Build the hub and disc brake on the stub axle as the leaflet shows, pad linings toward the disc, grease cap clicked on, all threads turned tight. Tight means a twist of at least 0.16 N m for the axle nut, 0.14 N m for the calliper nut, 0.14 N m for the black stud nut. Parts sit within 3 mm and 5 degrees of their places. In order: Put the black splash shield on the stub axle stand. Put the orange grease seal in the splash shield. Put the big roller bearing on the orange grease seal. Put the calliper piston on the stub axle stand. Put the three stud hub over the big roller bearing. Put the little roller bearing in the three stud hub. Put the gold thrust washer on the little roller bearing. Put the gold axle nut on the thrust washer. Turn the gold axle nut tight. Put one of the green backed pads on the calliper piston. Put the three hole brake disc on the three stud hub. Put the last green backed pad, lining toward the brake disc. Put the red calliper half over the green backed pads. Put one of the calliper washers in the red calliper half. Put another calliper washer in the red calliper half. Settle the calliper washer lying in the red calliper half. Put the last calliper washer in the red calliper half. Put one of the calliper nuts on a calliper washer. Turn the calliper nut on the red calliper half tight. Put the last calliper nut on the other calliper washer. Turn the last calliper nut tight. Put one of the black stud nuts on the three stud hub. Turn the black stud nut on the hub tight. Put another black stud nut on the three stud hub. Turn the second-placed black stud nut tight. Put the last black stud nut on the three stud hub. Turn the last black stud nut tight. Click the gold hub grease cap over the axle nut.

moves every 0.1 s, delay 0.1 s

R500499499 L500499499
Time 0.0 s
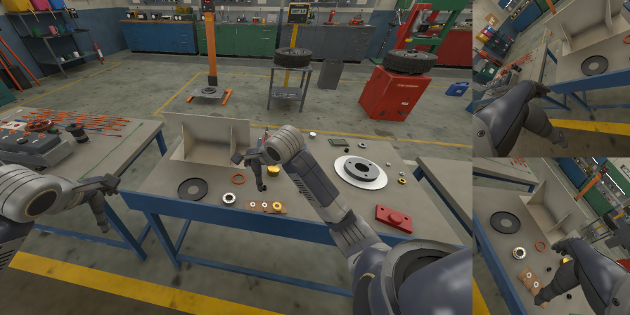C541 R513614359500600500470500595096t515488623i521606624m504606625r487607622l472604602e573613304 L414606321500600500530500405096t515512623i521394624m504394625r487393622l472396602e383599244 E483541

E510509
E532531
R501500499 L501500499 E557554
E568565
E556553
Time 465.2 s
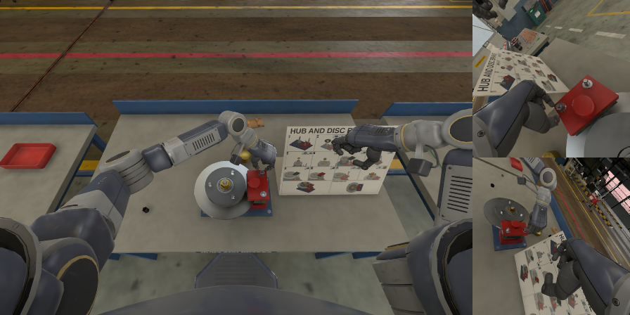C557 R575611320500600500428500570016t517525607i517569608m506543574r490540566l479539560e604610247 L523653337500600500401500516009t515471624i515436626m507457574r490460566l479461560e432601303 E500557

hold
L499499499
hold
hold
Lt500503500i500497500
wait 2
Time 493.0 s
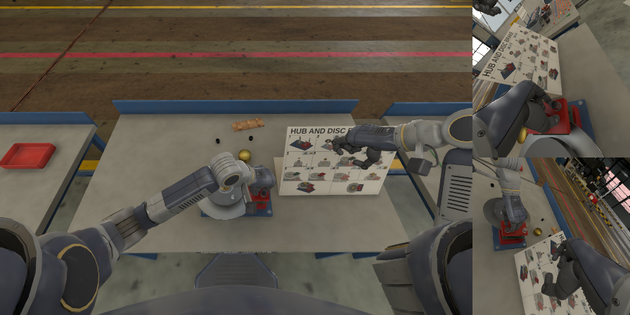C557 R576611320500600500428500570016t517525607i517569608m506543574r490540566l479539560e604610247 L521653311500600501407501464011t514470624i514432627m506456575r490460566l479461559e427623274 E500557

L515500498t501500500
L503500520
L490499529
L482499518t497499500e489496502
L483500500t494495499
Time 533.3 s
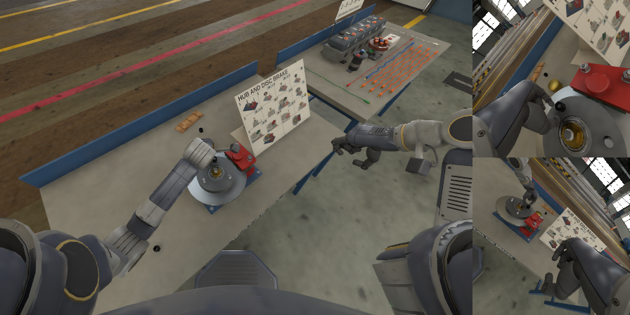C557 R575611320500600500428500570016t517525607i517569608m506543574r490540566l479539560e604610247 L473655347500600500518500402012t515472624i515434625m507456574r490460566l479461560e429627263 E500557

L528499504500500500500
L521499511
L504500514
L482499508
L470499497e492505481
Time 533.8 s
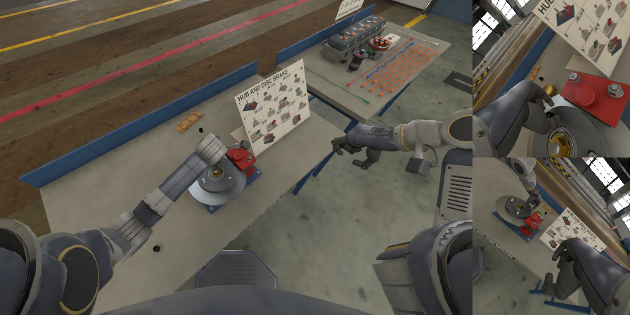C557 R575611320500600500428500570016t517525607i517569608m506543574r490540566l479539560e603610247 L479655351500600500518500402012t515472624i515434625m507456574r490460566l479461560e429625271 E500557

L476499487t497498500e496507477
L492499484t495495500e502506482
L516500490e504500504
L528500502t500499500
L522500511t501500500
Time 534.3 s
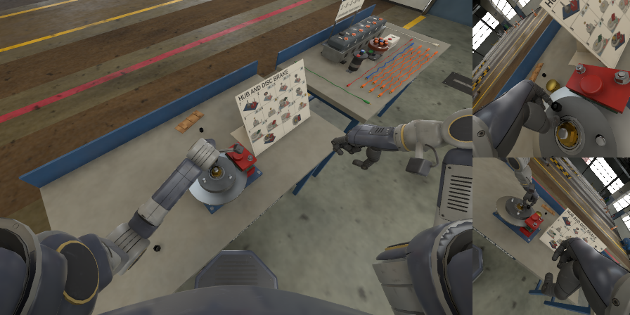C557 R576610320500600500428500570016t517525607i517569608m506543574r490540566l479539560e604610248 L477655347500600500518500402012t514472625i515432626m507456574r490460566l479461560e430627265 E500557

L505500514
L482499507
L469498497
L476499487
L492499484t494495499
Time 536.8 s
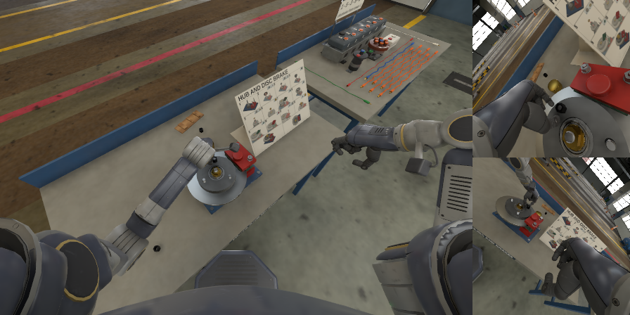C557 R575611320500600500428500570016t517525607i517569608m506543574r490540566l479539560e604610247 L472655348500600500518500402011t515472624i515434625m507456574r490460566l479461560e428627264 E500557

Lt500503500i500497500
hold
hold
hold
hold
L499499499
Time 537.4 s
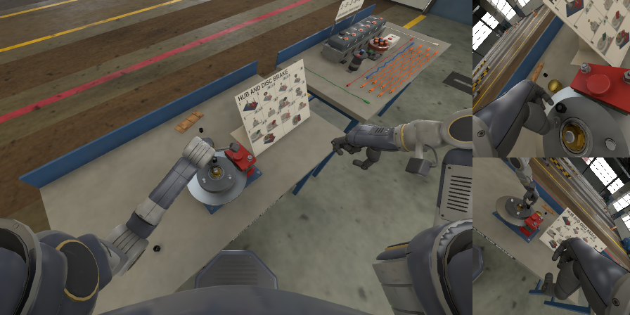C557 R575611320500600500428500570016t517525607i517569608m506543574r490540566l479539560e604610247 L472655348500600500518500402016t515475624i515432625m507456574r490460566l479461560e428627264 E500557

L500499499500503500500
L503499500500509500500
L505500500500517500500
L507501500500525500500e490498497
L507500499501526500500e488497500
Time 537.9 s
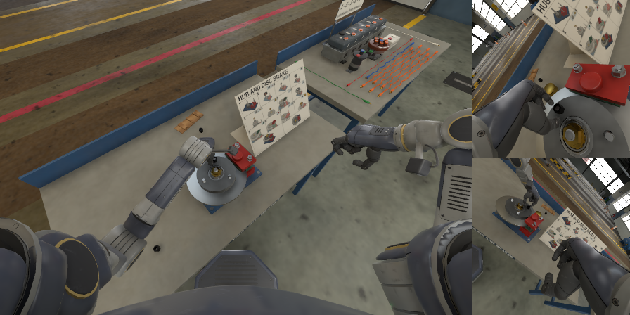C557 R575611320500600500428500570016t517525607i517569608m506543574r490540566l479539560e604610247 L474655348500600499500499400016t515475624i515432625m507456574r490460566l479461560e427627263 E500557

L505499500501521499500
L504500499500513499500
L501501499
L500501499500501500500
hold
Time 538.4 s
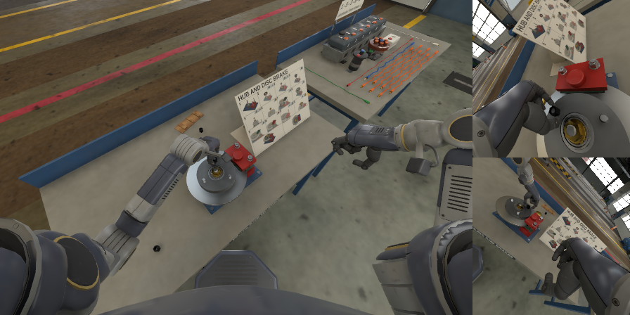C557 R576611320500600500428500570016t517525607i517569608m506543574r490540566l479539560e604610247 L477655349500600500473500404016t515475624i515432625m507456574r490460566l479461560e423625263 E500557

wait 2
Lt500495500i500504500
Lt500494500
Lt500494500i500505500
Lt500495500i500505500
Lt500500499i500505500
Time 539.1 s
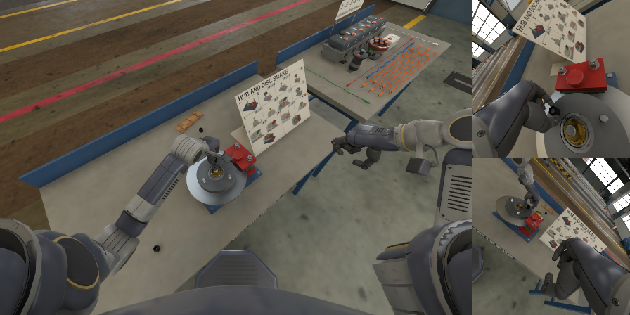C557 R576611320500600500428500570016t517525607i517569608m506543574r490540566l479539560e604610247 L477655349500600500473500404009t515470625i515435625m507456574r490460566l479461560e423625263 E500557

Lt500501500i500505500
Lt501489497i501509497r500500499
Lt503469488i505526488m500500497r500500497l500500498
Lt506455475i509540475l501500497
Lt507452471i510542471m500500497r500500497
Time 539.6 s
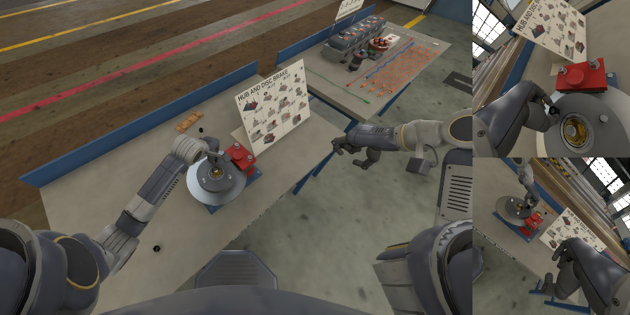C557 R575611320500600500428500570016t517525607i517569608m506543574r490540566l479539560e604610247 L477655349500600500473500404004t515468624i516440625m507456573r490460564l478461558e423625263 E500557

Lt507453472i510543471m500500497r500500497l501499497
Lm500500497r500500497
Lt507455473m500500497r500500497l500500498
Lm500500497r500500497l500500498
hold
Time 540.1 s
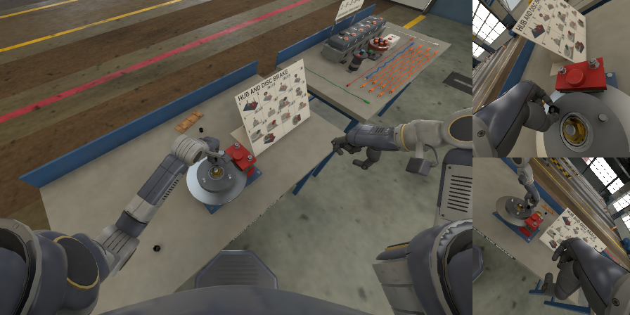C557 R576611320500600500428500570016t517525607i517569608m506543574r490540566l479539560e604610248 L477655349500600500473500404003t515466624i515439625m507456568r490460560l479460554e423625263 E500557

L499499500500502500500m500500497r500499498l500499498
L499499500500511500500
L499499500500520500500i510544470m500500497r500499498l500499498
L499499500501525500500
L499499500501526500500
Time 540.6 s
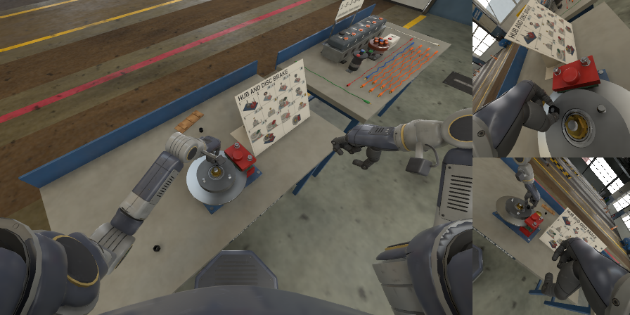C557 R576611320500600500428500570016t517525607i517569608m506543574r490540566l479539560e604610248 L477655349500600500455500411003t515465624i515439625m507456564r491459557l478459552e421624264 E500557

L500498500500526500500m500499499r499498499
L500498500500526499500e481484518
L501499500500527499500
L501498499500525499500t502457474i511546470
L501498499500515499500
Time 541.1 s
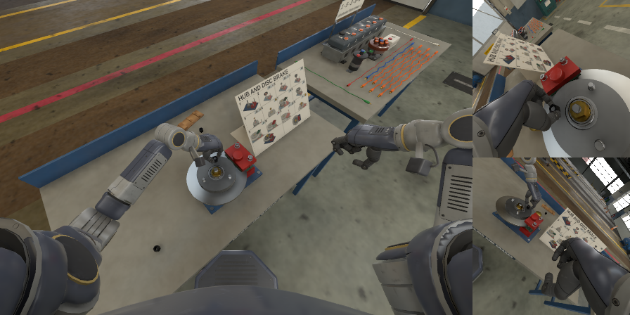C557 R576610320500600500428500570016t517525607i517569608m506543574r490540566l479539560e604610247 L476656349500600500419500442002t521464623i515437625m507455563r490457556l478459551e412618271 E500557

L502498498500506500500t498459475i511547469
hold
L501498498
hold
Lt496460475
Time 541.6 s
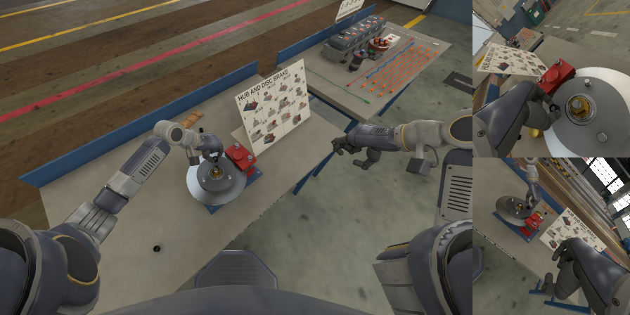C557 R576611320500600500428500570016t517525607i517569608m506543574r490540566l479539560e604610247 L476655349500600500414500450002t522463623i515437625m507455563r490457556l478459551e411615274 E500557

hold
Lt499467482i509541477
Lt498486495i503518494
Lt501501500i500499500
Lt500502500i500498500
Lt500502500i500497500
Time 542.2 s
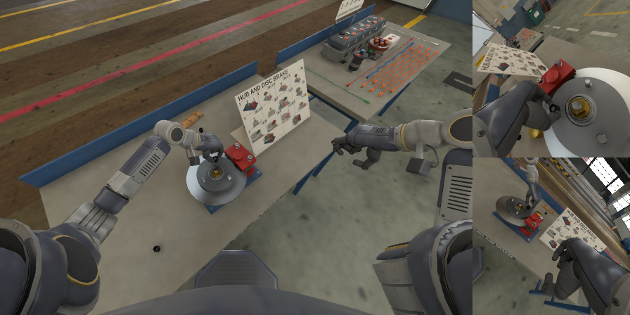C557 R576611320500600500428500570016t517525607i517569608m506543574r490540566l479539560e604610247 L477655349500600500414500450004t521465624i515436625m507455563r490457556l478459551e411615274 E500557

Lt500503500i500497500
Lt497509500i500494500m500501505r500502503l501502502
Lt496508500m500502507r500502506l500502505
Lt495506500i500499500m499502508r500502506l500502505
Li500503500m499500506r500500503
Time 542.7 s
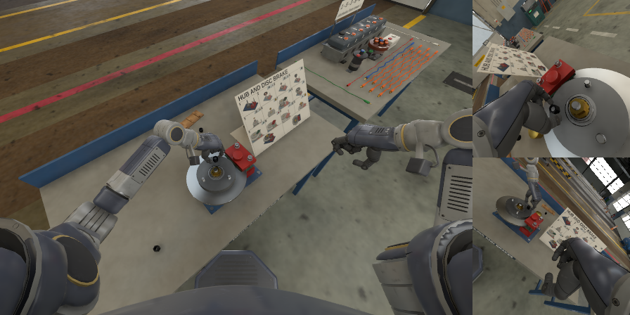C557 R576611320500600500428500570016t517525607i517569608m506543574r490540566l479539560e604610247 L477655349500600500413500450015t519473624i515429625m507456567r490459559l479460553e411615274 E500557

Lt498501501m499499504r500500502l501500502
Lm500500502r500500502l501500502
Lt499500500m500500502r500500502
Lt499500500r500500502l500500502
L500498499r500500502
L500491499
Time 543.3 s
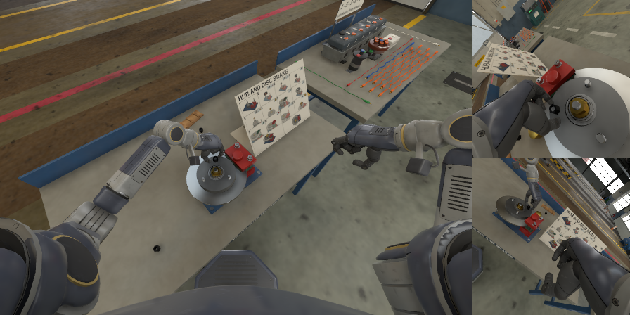C557 R576611320500600500428500570016t517525607i517569608m506543574r490540566l479539560e604610247 L477655349500600500414500450016t515475624i515431625m506457574r490460565l478461559e411615274 E500557

L499483499r500500501
L499478499
L499477498
L500484498
hold
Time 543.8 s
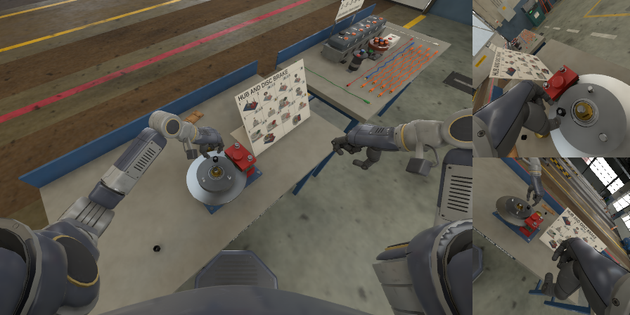C557 R576611320500600500428500570016t517525607i517569608m506543574r490540566l479539560e604610247 L477646349500600500414500450016t515475624i515431625m506457574r490460566l478461559e409613277 E500557

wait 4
L499500500
hold
hold
hold
B500500503
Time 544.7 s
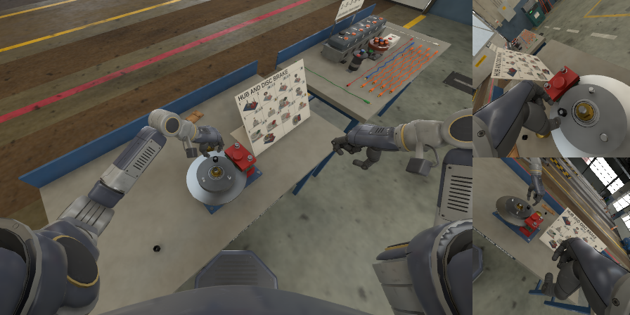C557 R576611320500600500428500570016t517525607i517569608m506543574r490540566l479539560e604610247 L477645349500600500414500450016t515475624i515431625m506457574r490460566l478461559e409613277 E500557

B500500515
B500500532
B500501547
B500501558
B501501565
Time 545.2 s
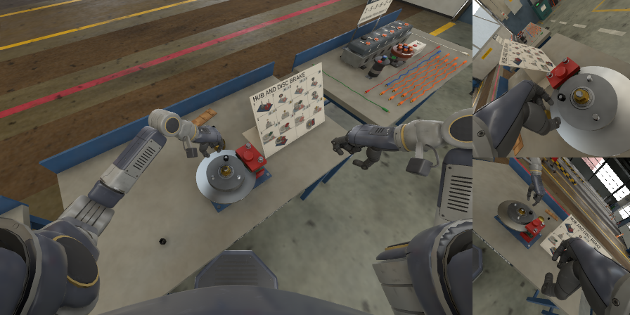C557 R575611320500600500428500570016t517525607i517569608m506543574r490540566l479539560e604610245 L476645349500600500413500450016t515475624i515431625m506457574r490460566l478461559e410613279 E500557

B501501566
B500502561
B500501552
B500501539
B500500522
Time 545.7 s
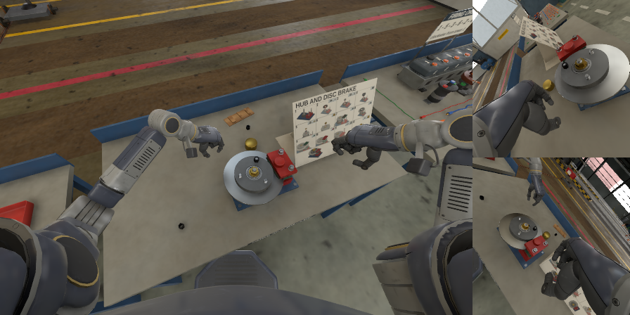C557 R576610320500600500428500570016t517525607i517569608m506543574r490540566l479539560e605610246 L477645349500600500414500450016t515475624i515431625m506457574r490460566l478461559e410613278 E500557

hold
hold
hold
hold
hold
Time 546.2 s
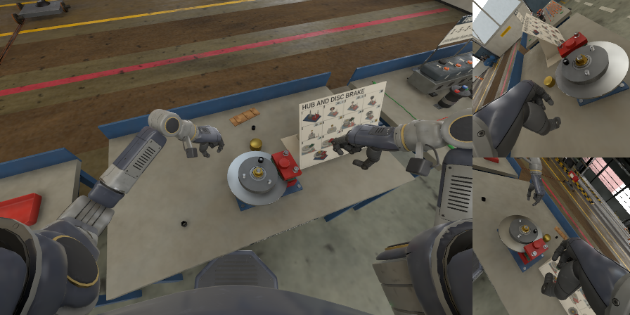C557 R575611320500600500428500570016t517525607i517569608m506543574r490540566l479539560e604610247 L476645349500600500413500450016t515475624i515431625m506457574r490460566l478461559e409613277 E500557

hold
Rt500498503i499503505
Rt501490513i498514514
Rt501477517i498527516
Rt500469512i499529509
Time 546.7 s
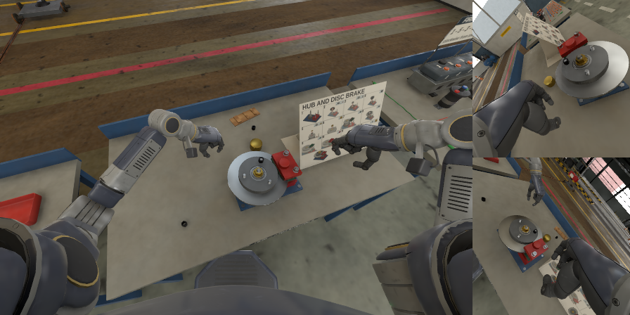C557 R576611320500600500428500570022t517521612i516574615m506543574r490540566l479539560e604610247 L477645349500600500414500450016t515475624i515431625m506457574r490460566l478461559e409613277 E500557

Rt499474504i501517502
Rt498486499i501509499
Rt498495499
hold
hold
R491503497500499500500t500507501i500497501 L493495495
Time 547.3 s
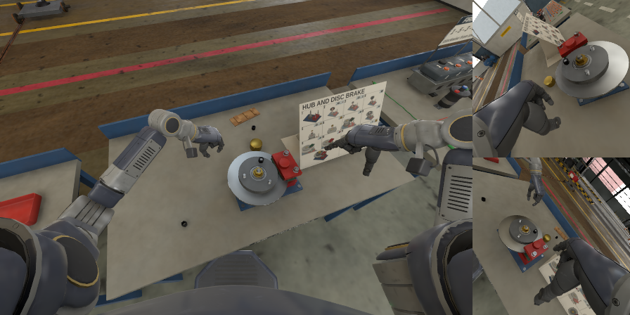C557 R576611320500600500428500570071t515488623i515606624m506543574r490540566l479539560e604610247 L477645349500600500414500450016t515475624i515431625m506457574r490460566l478461559e409613277 E500557

R481509495500497500500t500511501i500489501 L485490491500499500500
R468515492500494500500t500514501i500489501 L473484485500497500500
R457521490500492500500t500513500i500487500 L464478480500495500500
R449525488500490500500t500512500i500487500e476519497 L457473477500494500500
R445527487500488500500t500513500i500487500e474518496 L453471474500494500500
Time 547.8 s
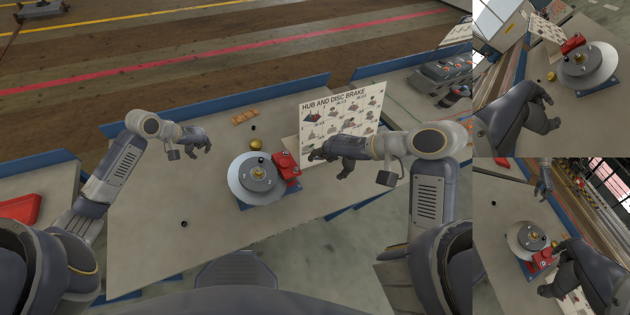C557 R560619317500600500422500562047t515505624i515590625m506543574r490540566l479539560e597616247 L464637342500600500416500445016t515475624i515431625m506457574r490460566l478461559e405614269 E500557

R443529487501487500500t500514500i500487500e472517497 L451470473500493500500
R443529487501485500500t500511500i500488500e472516498 L451469473499492500500
R444529488500484500500t500509500i500494500e475513500 L451469474499492500500
R444529488500484500500t500509498i501489498m500500499r500500499l500500499e479509502 L452470474499493500500
R444529487500484501500t500499500i500498500m500501500r499500500l500499500 L456472475499494500500
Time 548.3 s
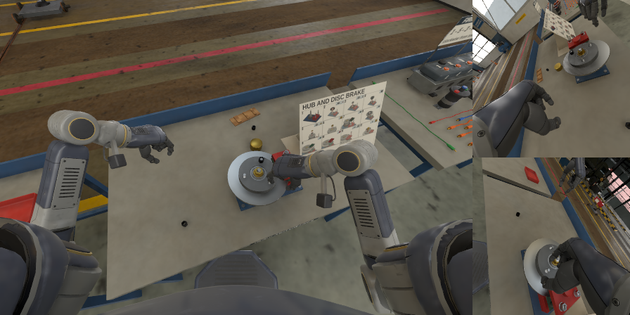C557 R530635310501600500408501539021t515522624i515573625m506543574r490540566l479539560e583625245 L438621328501600501425501434016t515475624i515431625m506457574r490460566l478461559e398613254 E500557

R444528487500484501500t500506499i500492499r500500499 L461475478499496501500e485488483
R444528488500484500500t502524493i503477493m500500498r500500498l500500498 L471481484499497501500e487489488
R444529488500484500500t500505499i500496499m500500501r501500500l500501500 L481487489500498500500
R446529489501484501500t499492502i498509502r500500501 L491493495
R447528489501484501500l500500501
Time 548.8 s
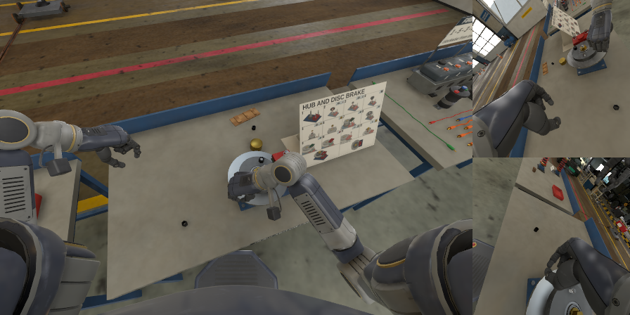C557 R499651304501600500400501509000t516536621i517558622m506543573r491540565l479539559e575628252 L422611319500600501429501429016t515475624i515431625m506457574r490460566l478461559e393609245 E500557

R446528489500485501500i499508502
R445528489500486501500
R444528489500487501500
R444528489500488502500 L501500498
R447525490500489502500
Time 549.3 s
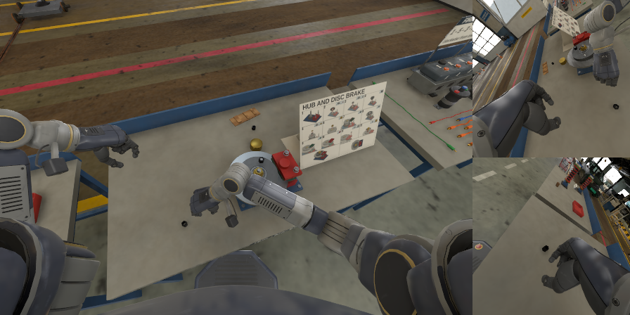C557 R469667297502600500402502481018t515524624i515570625m506544575r490540566l478539560e565625273 L422611319500600500429500429016t515475624i515431625m506457574r490460566l478461559e393609245 E500557

R453522491501491502500
R464516494501494502500
R476510496500497502500
R487503499
R496500500500500501500
